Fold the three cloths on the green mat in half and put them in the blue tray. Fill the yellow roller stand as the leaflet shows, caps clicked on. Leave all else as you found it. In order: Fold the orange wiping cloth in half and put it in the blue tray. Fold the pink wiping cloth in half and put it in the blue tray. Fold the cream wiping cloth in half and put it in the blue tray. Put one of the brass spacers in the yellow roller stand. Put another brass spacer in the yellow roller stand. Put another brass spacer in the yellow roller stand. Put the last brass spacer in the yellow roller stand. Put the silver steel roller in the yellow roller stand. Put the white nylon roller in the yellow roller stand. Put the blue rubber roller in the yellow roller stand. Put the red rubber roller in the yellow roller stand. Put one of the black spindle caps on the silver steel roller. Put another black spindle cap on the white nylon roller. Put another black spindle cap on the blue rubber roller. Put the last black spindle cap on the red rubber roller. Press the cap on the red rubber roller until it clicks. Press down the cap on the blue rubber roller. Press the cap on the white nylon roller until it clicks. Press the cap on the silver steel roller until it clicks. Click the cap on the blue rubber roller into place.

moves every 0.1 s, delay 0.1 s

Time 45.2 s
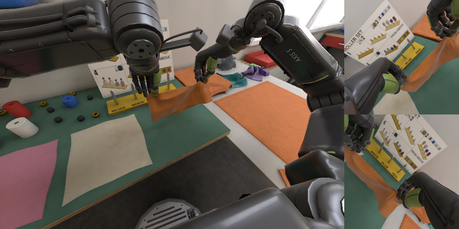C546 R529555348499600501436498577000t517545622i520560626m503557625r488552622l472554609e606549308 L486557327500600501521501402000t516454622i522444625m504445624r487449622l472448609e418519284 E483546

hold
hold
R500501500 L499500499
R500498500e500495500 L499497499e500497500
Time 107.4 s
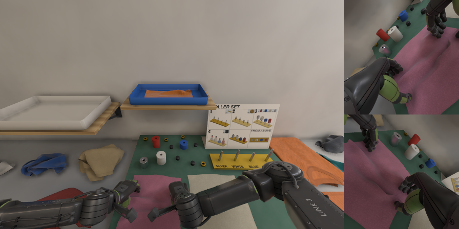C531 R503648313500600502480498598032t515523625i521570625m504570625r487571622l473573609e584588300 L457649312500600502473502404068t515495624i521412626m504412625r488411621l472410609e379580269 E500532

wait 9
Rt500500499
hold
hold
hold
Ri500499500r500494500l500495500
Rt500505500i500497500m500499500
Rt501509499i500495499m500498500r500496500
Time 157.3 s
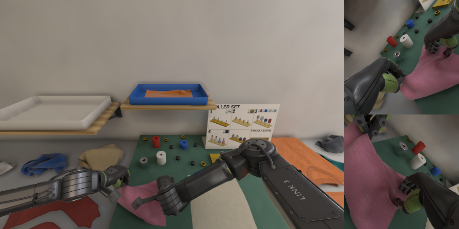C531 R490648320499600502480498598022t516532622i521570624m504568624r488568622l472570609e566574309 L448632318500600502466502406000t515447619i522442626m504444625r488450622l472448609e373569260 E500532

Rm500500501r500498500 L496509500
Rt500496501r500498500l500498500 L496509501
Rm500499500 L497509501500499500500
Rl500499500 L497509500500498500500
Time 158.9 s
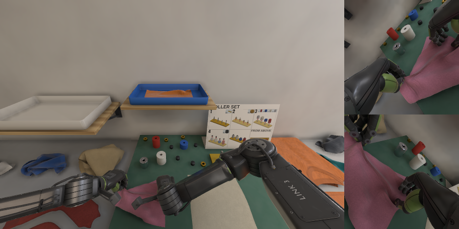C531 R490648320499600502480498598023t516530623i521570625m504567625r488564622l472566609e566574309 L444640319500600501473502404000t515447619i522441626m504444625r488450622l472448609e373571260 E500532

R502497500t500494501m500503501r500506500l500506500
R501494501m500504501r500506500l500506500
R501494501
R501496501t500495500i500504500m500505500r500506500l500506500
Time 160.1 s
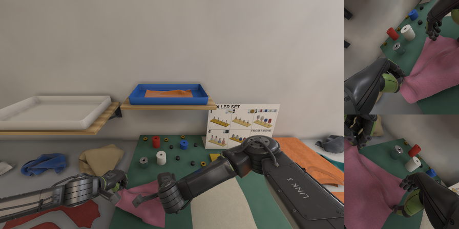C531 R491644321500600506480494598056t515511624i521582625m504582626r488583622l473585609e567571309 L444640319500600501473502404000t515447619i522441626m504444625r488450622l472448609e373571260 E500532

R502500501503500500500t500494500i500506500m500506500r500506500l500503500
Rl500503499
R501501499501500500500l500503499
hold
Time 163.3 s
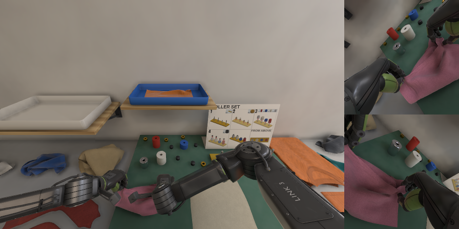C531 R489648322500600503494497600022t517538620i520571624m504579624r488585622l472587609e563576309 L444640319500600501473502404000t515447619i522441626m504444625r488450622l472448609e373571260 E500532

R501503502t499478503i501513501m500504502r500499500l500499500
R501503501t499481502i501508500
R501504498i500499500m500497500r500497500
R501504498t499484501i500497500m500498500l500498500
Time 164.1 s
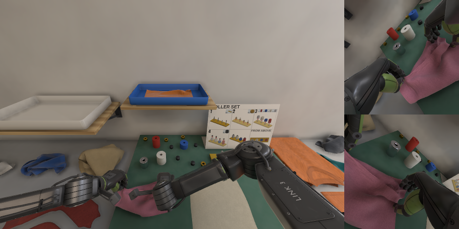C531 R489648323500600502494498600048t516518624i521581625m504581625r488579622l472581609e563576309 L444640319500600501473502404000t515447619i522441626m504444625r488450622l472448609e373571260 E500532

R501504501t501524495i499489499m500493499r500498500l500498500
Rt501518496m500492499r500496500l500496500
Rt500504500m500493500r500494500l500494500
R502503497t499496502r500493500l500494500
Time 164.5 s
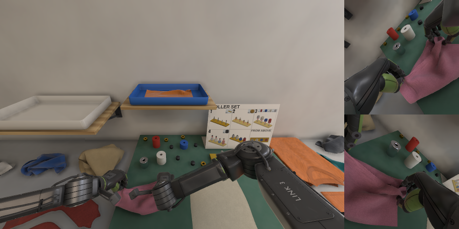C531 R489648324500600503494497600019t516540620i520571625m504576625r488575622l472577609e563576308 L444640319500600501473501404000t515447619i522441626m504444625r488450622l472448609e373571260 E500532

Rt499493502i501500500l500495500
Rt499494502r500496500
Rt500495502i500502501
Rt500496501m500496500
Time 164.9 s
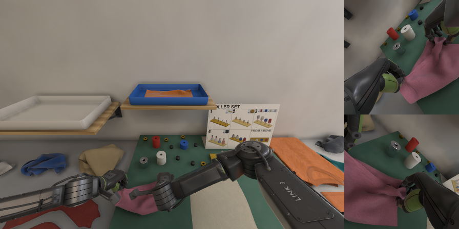C531 R489648324500600504494496600024t515534623i521572625m504575625r488568622l472571609e563576309 L444640319500600501473502404000t515447619i522441626m504444625r488450622l472448609e373571260 E500532

Rt500495501l500499500
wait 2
Rt500498501m500496500
R501504497t500502500i500498500m500495500
Rt501508498i500495499m500493499
Rt502517494i500490497m500491498r500499500l500499500
R500504497t503523490i500487496m500488497
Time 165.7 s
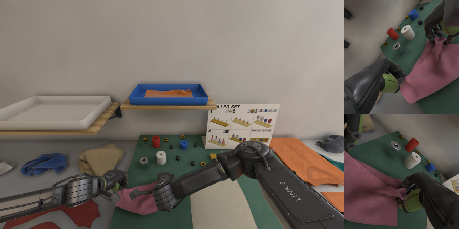C531 R489648324500600504494496600019t516537622i521568625m504574625r488568622l472570609e563576309 L444640319500600501473502404000t515447619i522441626m504444625r488450622l472448609e373571260 E500532

Rt503523489i500487496m500487497r500498500l500498500
Rt502514494l501498500
Rt501510496i500491498r500498500l501497500
Rt501512494i499489497m500493498r500497500l500497500
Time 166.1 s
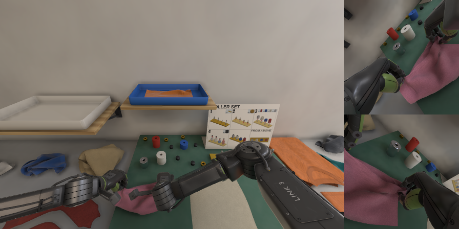C531 R489648324500600503494497600000t517549618i521563623m504566624r488566622l472568609e563576309 L444640319500600501473502404000t515447619i522441626m504444625r488450622l472448609e373571260 E500532

R500502498t501510495i499489497l500497500
Rt502515492i499486496m501491498r500498500
R500503498t502516492r500498500
Rt503520489i500483494m501490497l500499500
R499503498t503523486i500481493m501488496l500499500
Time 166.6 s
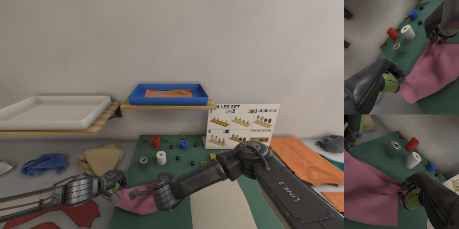C531 R489648324500600503495497600000t517550618i521564624m504565624r488562622l473564609e562576309 L444640319500600502473502404000t515447619i522441626m504444625r488450622l472448609e372571260 E500532

Rt503524485i499480492r500499500l500498500
hold
Rt503525484i499479492m500487495r500499500
R498503497
Rr500499500
Rl500499500
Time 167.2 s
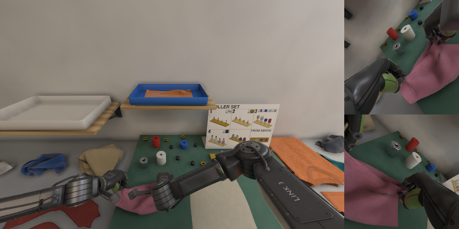C531 R489648324500600503495497600000t517550619i522564625m503564624r488561622l472562609e562576309 L444640319500600501473502404000t515447619i522441626m504444625r488450622l472448609e372571260 E500532

Rt503525484
hold
Rr500499500
Ri498478491
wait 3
R500501498
R501499498499499500500 L501500501
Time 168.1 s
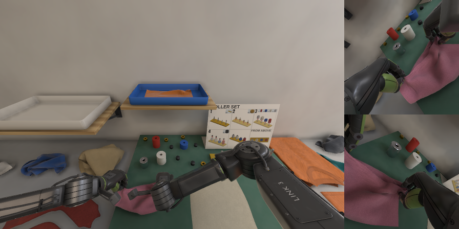C531 R488648324500600503495497600000t516550619i519564625m503564625r488559622l472561609e562576309 L444640319500600501473502404000t515447619i522441626m504444625r488450622l472448609e373571260 E500532

R501496498499498500500 L501499502
R502493499500498500500 L501498502
R503490499500498500500i501477491 L501498501
R503490499500498500500t504526483 L502498501
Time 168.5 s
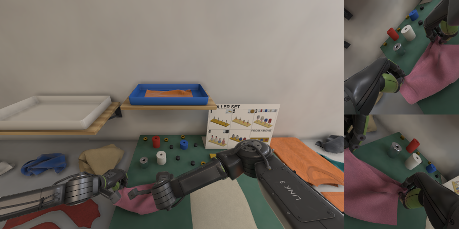C531 R489646323500600503492497600000t516550619i519565625m503562624r488559622l472561609e563574309 L444640320500600501473502404000t515447619i522441626m504444625r488450622l472448609e373571261 E500532

R503490499500498500500 L502497502
R503489499500498500500m501488495 L502496502
R504488499500498500500l500499500 L502495502
R504488500500498500500 L503494502
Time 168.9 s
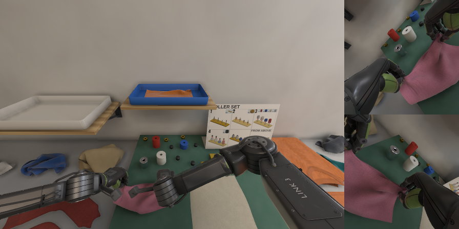C531 R490641323500600503489497599000t517550619i520565625m503562624r488559622l472561609e566570309 L445638321500600501473501404000t515447619i522441626m504444625r488450622l472448609e373570261 E500532

R505487500500498500500 L504491502
R506486499499498500500 L504489501
R506486499499497500500 L504489501
R506486500 L505488502
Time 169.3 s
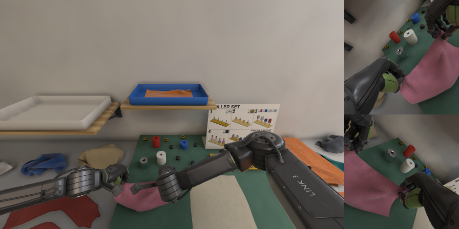C531 R492635323500600502486498599000t517550619i520565625m503562624r488559622l472560609e570565309 L446634322500600501473501404000t515447619i522441626m504444625r488450622l472448609e373569263 E500532

R507485500500498500500r500499500 L506486502
R508485500500498500500 L505486501
R508485499 L506486501
R508484499500499500500 L506486501
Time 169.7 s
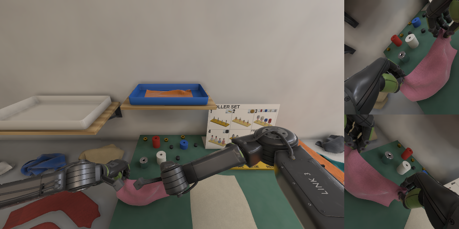C531 R495628324500600502482498598000t517550619i520565625m503562624r488558622l472560609e574561309 L448628323500600501473501404000t515447619i522441626m504444625r488450622l472448609e374568265 E500532

R509484500 L507486501
R509484501500499500500 L507486500
R509484500 L508485500
R510483500500499500500 L509483500
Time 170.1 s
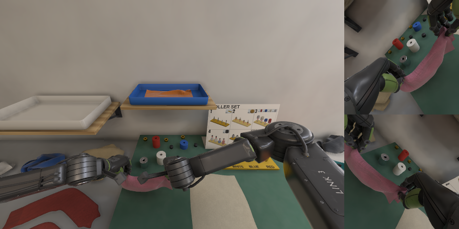C531 R498620324500600502481498598000t517550619i520565625m503562624r488558622l472560609e579555307 L451621324500600502473502404000t515447619i522441626m504444625r488450622l472448609e375567267 E500532

R511483501 L510483500e504492510
R511483501500499500500 L510483500
R509486500 L508487500
R506491499 L506491500
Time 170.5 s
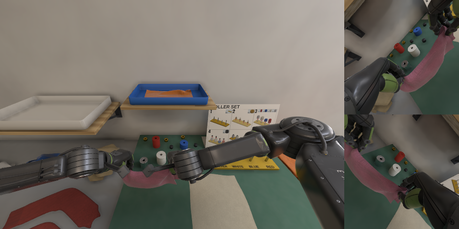C531 R503613325500600502480498598000t517550619i520565625m503562624r488558622l472560609e584551305 L455614325500600502472502404000t515447619i522441626m504444625r488450622l472448609e377564272 E500532

R503496500 L503496499
L501499499
hold
hold
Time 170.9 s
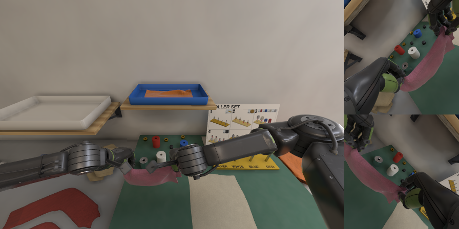C531 R504611325500600502480498598000t517550619i520565625m503562624r488558622l472560609e585550305 L456612325500600501472501404000t515447619i522441626m504444625r488450622l472448609e377563272 E500532

hold
hold
R501501498
hold
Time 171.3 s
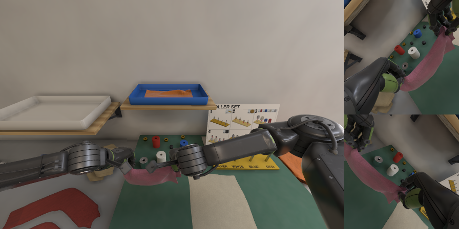C531 R504611325500600502480498598000t517550619i520565625m503562624r488558622l472560609e585550305 L456612325500600501472501404000t515447619i522441626m504444625r488450622l472448609e377563272 E500532

hold
hold
hold
hold
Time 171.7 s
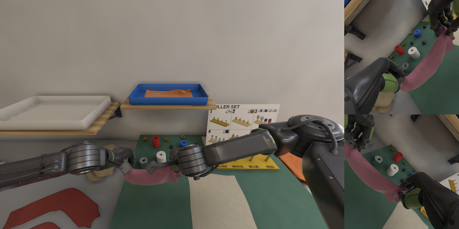C531 R504611325500600502480498598000t517550619i520565625m503562624r488558622l472560609e585550305 L456612325500600501472501404000t515447619i522441626m504444625r488450622l472448609e377563272 E500532

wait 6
R501492500 L501492500501499500500
R502483502 L502483502
R503475504501500500500 L504475503501500500500
R504471506 L505471504
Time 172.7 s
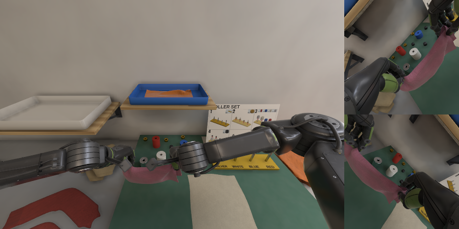C531 R505606326500600502480498598000t517550619i520565625m503562624r488558622l472560609e586546304 L456607326500600502473502404000t515447619i522441626m504444625r488450622l472448609e378561274 E500532

R505469506502500500500 L505469505501500500500
R505470506 L504469505502500500500
R504470506501500500500 L505468505
R504470506502500500500 L505468506501500500500e506483508
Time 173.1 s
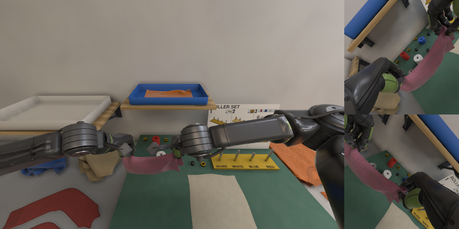C531 R506592329500600504480496598000t517550619i520565625m503562624r488558622l472560609e589539301 L458593328500600504473504404000t515447619i522441626m504444625r488450622l472448609e380556277 E500532

R505470506 L505469506502500500500
R505470506502500500500 L505469505
R505470506 L505469505502500500500
R505469506502500500500 L505469506
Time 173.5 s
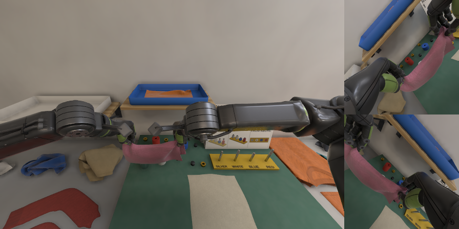C531 R508579332500600507479494598000t517550619i520565625m503562624r488558622l472560609e591533298 L460580331500600506473506404000t515447619i522442626m504444625r488450622l472448609e383550280 E500532

R506468506502500500500 L506467506502500500500
R506467506502500500500 L506466505502500500500
R506466506502500500500 L507464505502500500500
R506467505502500500500 L507464505503500500500
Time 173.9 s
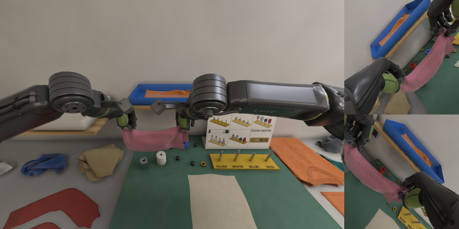C531 R511564335500600509479491597000t517550619i520565625m503562624r488558622l472560609e592528295 L463565335500600509473509404000t515447619i522442626m504444625r488450622l472448609e388543284 E500532

R507467506503500500500 L506465506503500500500e511481505
R507468506503500500500 L506466506503500500500e512481505
R506470507503500500500 L506468506503500500500e512483505
R505473508503500500500 L506471507503500500500
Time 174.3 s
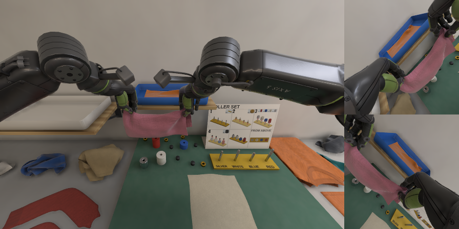C531 R513549338500599513480488597000t517550619i520565625m503562624r488558622l472560609e592523292 L465549338500599513473513405000t515447619i522442626m504444625r488450622l472448609e393535287 E500532

R504478509503500500500 L505475509503500500500
R504481509503500500500 L504479510503500500500
R504485512503500500500 L503482512503500500500
R503489514504500500500 L503485514504500500500
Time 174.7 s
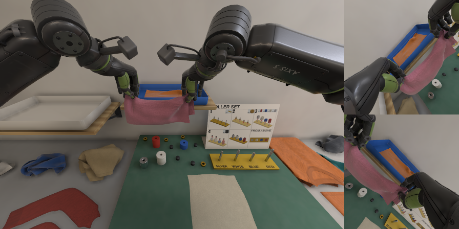C531 R515540343500599517479484596000t517550619i520565625m503562624r488558622l472560609e591521291 L467538343500599517473516405000t515447619i522442626m504444625r488450622l472448609e398531289 E500532

R504491518504500500500 L504487517505500500500
R505492521504500500500 L504489520504500500500
R504494523505500500500m501488495 L504490523504500500500
R504495524505500500500 L505491525505500500500
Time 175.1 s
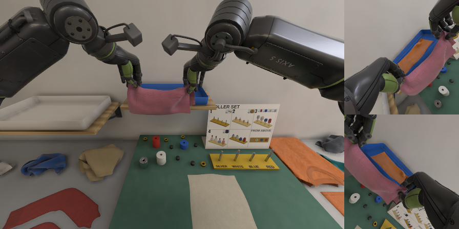C531 R517535352500597522479478595000t517550619i521565625m503562625r488558622l472560609e590521292 L469532352500598522473521406000t515447619i522442626m504444625r488450622l472448609e403529292 E500532

R504496524504500500500i499476491 L504493525505500500500
R504497523504500500500 L504496524505500500500
R503499522505500500500t504526483 L503498522505500500500e508499505
R503501520504500501500m501488495 L502500521504500500500e507500504
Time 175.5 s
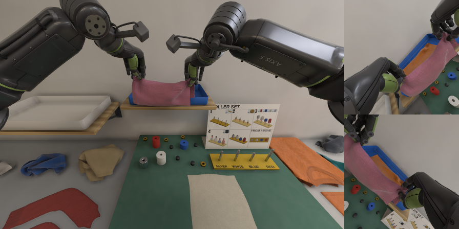C531 R519533363500596528479472594000t516550619i518565625m503562625r488558622l472560609e588522294 L471529363500596529473528408000t515447619i522442626m504444625r488450622l472448609e407529295 E500532

R502504519504500500500 L501502520504500500500e506502505
R500505519504501500500 L501504520504500500500
R499505519503500500500t505527483l500499500 L500505520
R499507517503500500500 L499506519503500500500
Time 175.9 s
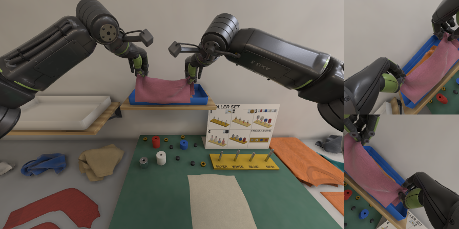C531 R519535373500594533480467592000t516550619i517565625m503561625r488558622l472560609e586525297 L471530373500594533473532409000t515447619i522442626m504444625r488450622l472448609e410530297 E500532

R500507516503500500500 L500506517503500500500
R500507515503500500500i503475490r500499500 L500506517503500500500
R500509514 L500507516
R500510513502500500500t504527482m501487494 L500509516502500500500
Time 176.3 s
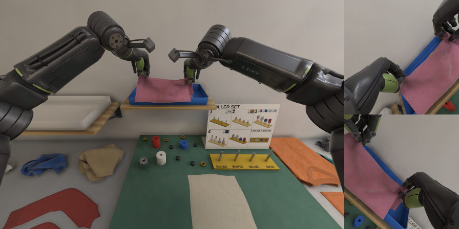C531 R519538380501593537479464591000t518551619i522565625m503562625r488558622l472559609e584528299 L471533382500593536473535410000t516447619i522441626m504444625r488450622l472448609e413532300 E500532

R500511512i496475490 L501511515503500500500
R500512511502500501500 L501512514
R500509508m501488495 L500510510
R500506505501500500500r500499500l500499500 L501506506
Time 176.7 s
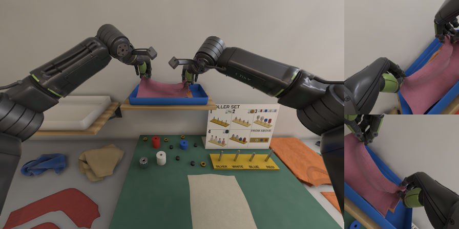C531 R519543386500592539480462590000t519552619i523566626m504555622r488557622l472559609e583530300 L471538389500592539473537411000t516447619i522441626m504444625r488450622l472448609e415535301 E500532

R499504501 L500503502501500500500
R500502499i497473489
hold
Rt503526483
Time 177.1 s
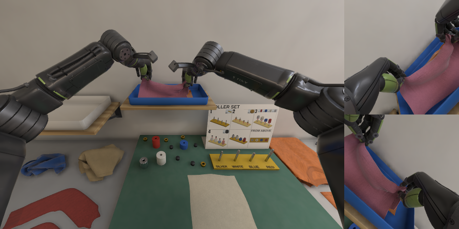C531 R519544387500592539480462590000t518553618i517566625m503553622r488556622l472558609e582531301 L471539390500592539473538412000t516447619i522441626m504444625r488450622l472448609e415536302 E500532

hold
hold
Ri504472489r500499500l500499500
R500501499 L501501500
R500503502 L501504503
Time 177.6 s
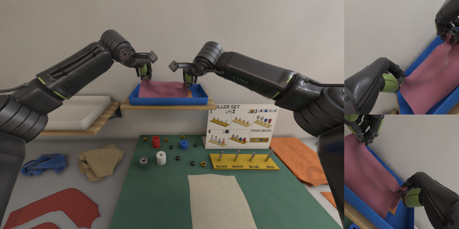C531 R519544387500592539480462590000t519554618i515566625m503552622r488556622l472558609e582531301 L471539390500592539473538412000t516447619i522441626m504444625r488450622l472448609e415536302 E500532

R501506506 L501507506
R501508508501500500500 L501510509501500500500
R501509509 L501511511
R501509510 L501511511
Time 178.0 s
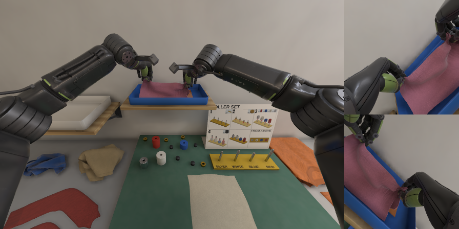C531 R519547391500592540480461590000t519554618i516566625m504552622r488555622l472557609e581533302 L472542394500592540473538412000t516447619i522441626m504444625r488450622l472448609e417538303 E500532

R501508509501500500500 L501511510501500500500
R501507509 L501511510
R501507509 L501510509e505502502
R501507508 L501510509
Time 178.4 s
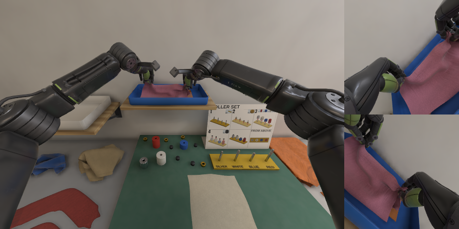C531 R520550395500591540479461590000t519554618i516566625m504552622r488555622l472557609e579535303 L472547399500591540473539412000t516447619i522441626m504444625r488450622l472448609e419540305 E500532

R501506508 L500509509
R501505508 L501510508
R501505508 L501509508
R501505507 L501509508
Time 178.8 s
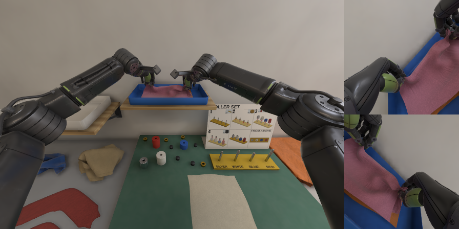C531 R520552400500592540479461590000t519554618i516566625m504552622r488555622l472557609e577537304 L472551404500592540473539412000t516447619i522441626m504444625r488450622l472448609e422542306 E500532

R501504507 L501508507
R500504507 L500508506
R500503506 L500507506
R500502504501500500500 L501505504
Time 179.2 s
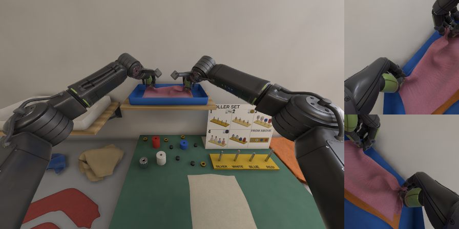C531 R520554403500592540480461590000t519554618i516566625m504552622r488555622l472557609e574538305 L473555407500591540473539412000t516447619i522441626m504444625r488450622l472448609e425543307 E500532

R501501502 L501503502
hold
R500500499
hold
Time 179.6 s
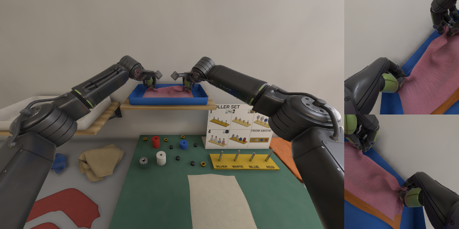C531 R520555405500591541480460589000t519554618i516566625m504552622r488555622l472557609e574538306 L473556409500591540473539412000t516447619i522441626m504444625r488450622l472448609e426544307 E500532

hold
R500500500t501523485i504473490
R501500502t501519488i504475491m501498499
R501500503t499511494i503479494m501500500r500501500l500501500
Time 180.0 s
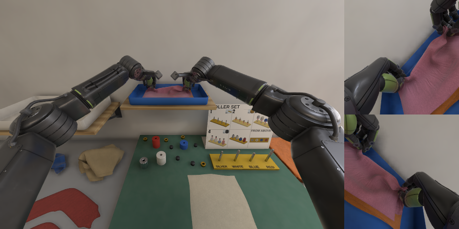C531 R520555405500591541480460589000t520554619i518566626m504552622r488555622l472557609e573538306 L473556409500591541473539412000t516447619i522441626m504444625r488450622l472448609e426544307 E500532

R500499502t495493502i502488497m500506502r500505500l500505500
R500499502t494480505i502495499m500509503r500507500l500507500
R501499502t494477505i501498499m500511503r500507500l500507500
R501499502t496479503i500503500m500509502r500505500l500505500
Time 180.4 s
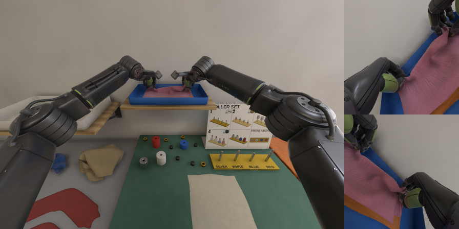C531 R521554407500591541480460589005t517540622i521561625m504559624r488561622l472563609e572538306 L473556409500591541473539412000t516447619i522441626m504444625r488450622l472448609e426544307 E500532

R500499502t499489502i500505501m500506501r500505500l500505500
R500499502t500496500
R500500502t501498500i500505500m500504500r500505500l500505500
R501500503
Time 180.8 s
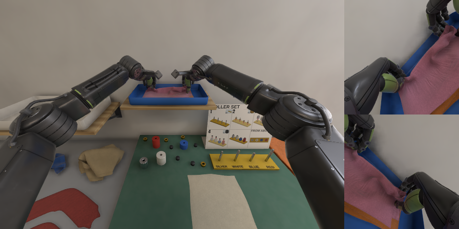C531 R521554408500591541479460589026t515526625i521566626m504567626r488567622l472569609e570538307 L473556409500591541473539412000t516447619i522441626m504444625r488450622l472448609e426544307 E500532

R501499502
hold
R500500499
hold
